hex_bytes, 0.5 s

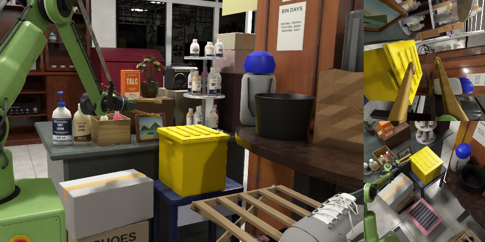R -114 240 1677, 88 17 45, 15 -98 9, 52. Camera 1158, 0 17 98, 100 -2 0

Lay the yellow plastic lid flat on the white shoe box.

7FD61F85A800800800748
